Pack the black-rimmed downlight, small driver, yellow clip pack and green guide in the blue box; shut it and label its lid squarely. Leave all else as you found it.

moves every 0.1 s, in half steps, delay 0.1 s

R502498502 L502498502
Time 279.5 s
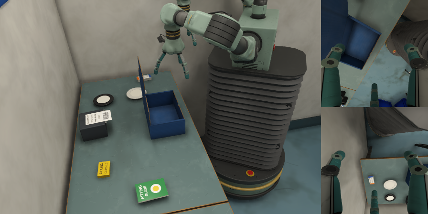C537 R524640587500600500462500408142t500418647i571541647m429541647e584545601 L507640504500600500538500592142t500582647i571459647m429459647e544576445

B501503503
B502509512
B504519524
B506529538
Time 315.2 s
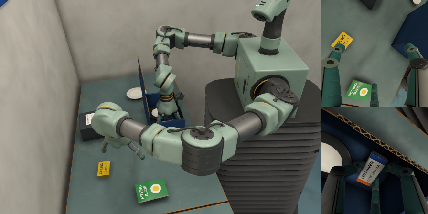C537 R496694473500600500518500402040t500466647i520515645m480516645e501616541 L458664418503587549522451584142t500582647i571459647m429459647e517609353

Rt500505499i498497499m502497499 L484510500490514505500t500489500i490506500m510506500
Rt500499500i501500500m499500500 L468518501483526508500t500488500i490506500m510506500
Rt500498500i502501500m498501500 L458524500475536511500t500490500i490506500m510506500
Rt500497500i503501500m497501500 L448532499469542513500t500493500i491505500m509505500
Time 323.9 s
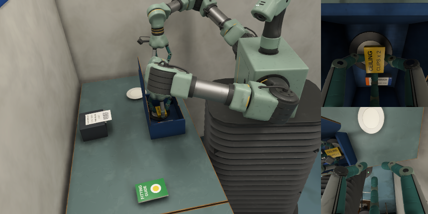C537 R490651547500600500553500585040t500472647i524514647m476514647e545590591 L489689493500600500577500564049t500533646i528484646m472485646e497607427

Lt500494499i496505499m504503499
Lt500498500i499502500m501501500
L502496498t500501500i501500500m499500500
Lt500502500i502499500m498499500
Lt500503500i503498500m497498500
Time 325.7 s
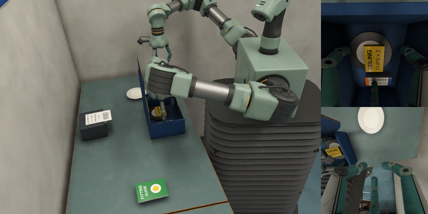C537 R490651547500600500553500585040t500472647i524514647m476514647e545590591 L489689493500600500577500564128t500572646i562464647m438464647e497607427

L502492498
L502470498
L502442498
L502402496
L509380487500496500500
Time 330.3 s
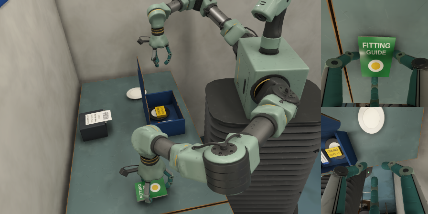C537 R490651547500600500553500585040t500472647i524514647m476514647e545590591 L482692388500600500432500573081t500554646i540477647m460477647e529611341

Lt500497500i490506498m507503498
Lt500492499i488507498m509504498
L502494502
L504476504
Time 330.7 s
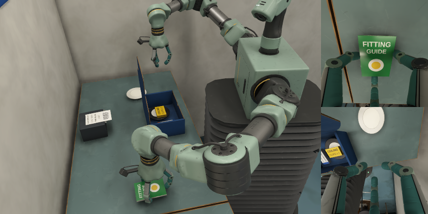C537 R490651547500600500553500585040t500472647i524514647m476514647e545590591 L482692388500600500432500573080t500554646i538477646m461478646e529611341

L509454509500504500500t500493500i490507498
L523430526500514500500
L543418548500526500500
L564430574498542500500
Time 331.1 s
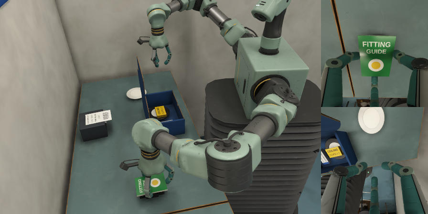C537 R490651547500600500553500585040t500472647i524514647m476514647e545590591 L484685390500600500435500576080t500554646i538477646m461478646e530608340

L578452593498552500500
L583476602500558500500
L581486608500558500500i490508498
L574484609502558498500e444472566
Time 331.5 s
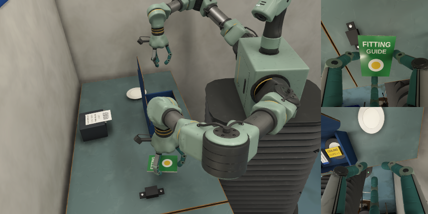C537 R490651547500600500553500585040t500472647i524514647m476514647e545590591 L496677405499600499459500591080t500554646i538477646m461478646e528602344

L566478614500560498500e436464581
L550470617502560498500e435460595
L535464625502560500500
L517464629502558500500i491508499
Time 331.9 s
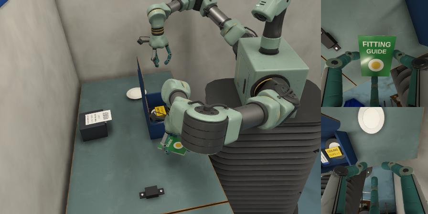C537 R490651547500600500553500585040t500472647i524514647m476514647e545590591 L505674424500600499492501600080t500554646i539478646m461478646e519597356

L502468635500558500500
L490478638500556500500
L482486639500554500500
L474492637502552500500i490508498m506503500
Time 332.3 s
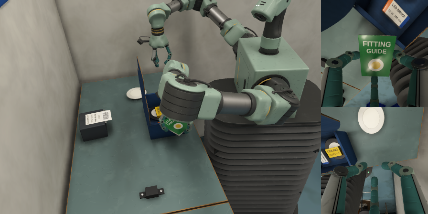C537 R490651547500600500553500585040t500472647i524514647m476514647e545590591 L505669449500600499529501596080t500554646i539478647m462478646e506590382

L470496636502550500500
L464498634502550500500
L459500631502550500500
L455498625502550500500
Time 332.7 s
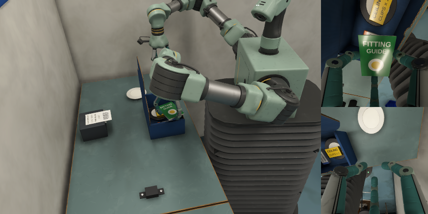C537 R490651547500600500553500585040t500472647i524514647m476514647e545590591 L499669472500600499555500583080t500554646i539478647m462478647e501591405

L454498615502548502500
L457496593502540502500
L467494568502530502500
L480494536
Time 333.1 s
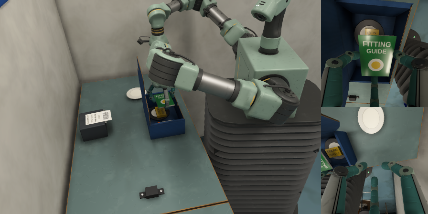C537 R490652547500600500553500585040t500472647i524514647m476514647e545590591 L491669489500600500574500568080t500554646i539478647m462478647e500593421

hold
Lm505504499
L502498498
hold
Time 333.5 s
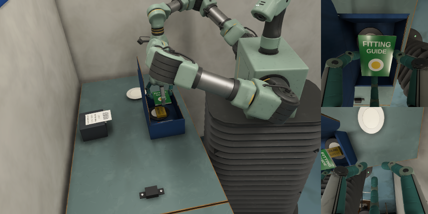C537 R490651547500600500553500585040t500472647i524514647m476514647e545590591 L490669491500600500576500565080t500554646i539478647m461478647e500593423

hold
hold
hold
L502498496
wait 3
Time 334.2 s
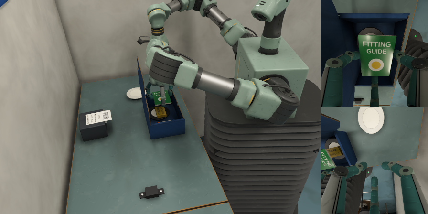C537 R490651547500600500553500585040t500472647i524514647m476514647e545590591 L490669491500600500576500565080t500555646i539478647m461478647e500593423

L501512494
L499530490500498500500
L497554490500496500500
L497570492
L499572494i491509498m505502499
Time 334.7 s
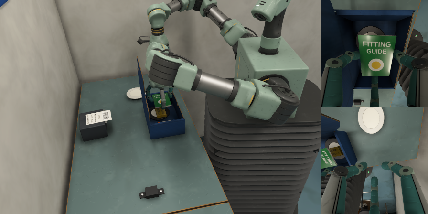C537 R490651547500600500553500585040t500472647i524514647m476514647e545590591 L489675490500600500575500566080t500555646i539478647m461478647e498598423

L502566496
L502552498
L502538500
L502522498
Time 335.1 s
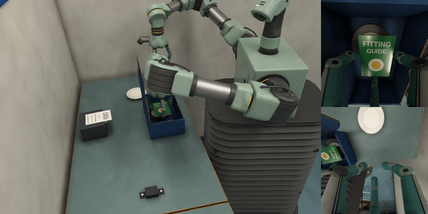C537 R490651547500600500553500585040t500472647i524514647m476514647e545590591 L489686490500600500574500567080t500555646i539479647m461478646e497604423

L502508498
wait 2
Lt500495500i493506499m504502500
Lt500498500i497502500m501501500
Lt500501500i501500500m499500500
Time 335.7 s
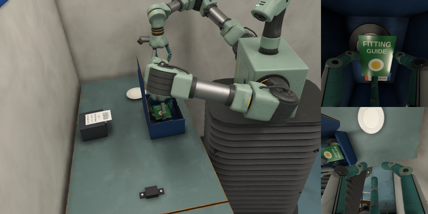C537 R490651547500600500553500585040t500472647i524514647m476514647e545590591 L489688490500600500574500567081t500555646i540478647m461478647e496605423

Lt500502500i502499500m498499500
Lt500503500i503499500m497498500
Lt500504500i504498500m496497500
Lm497498500
Lt500500501i506496500m494496500
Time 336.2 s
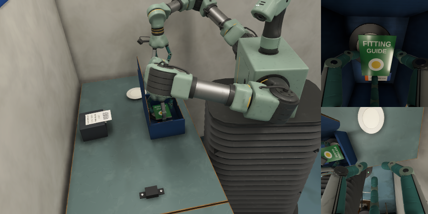C537 R490651547500600500553500585040t500472647i524514647m476514647e545590591 L489688490500600500574500567088t500559647i543477647m458476647e496605423

Lt500496500
hold
L502494498
L502476498i500499500
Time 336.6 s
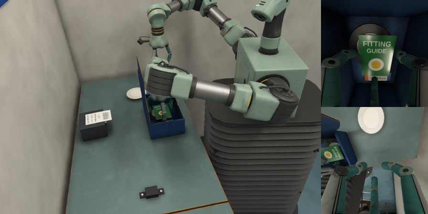C537 R490651547500600500553500585040t500472647i524514647m476514647e545590591 L489688490500600500574500567094t500557647i547474647m453473647e496605423

L502450498t500499500
L502416498
L502394498
L502396498
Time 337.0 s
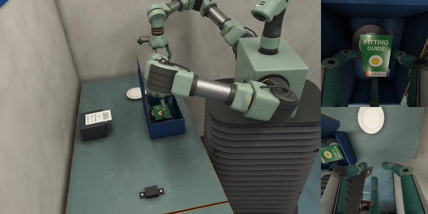C537 R490651547500600500553500585040t500472647i524514647m476514647e545590591 L489680490500600500574500567094t500555647i547473647m453473647e498598422

L502416498
L502448498
hold
hold
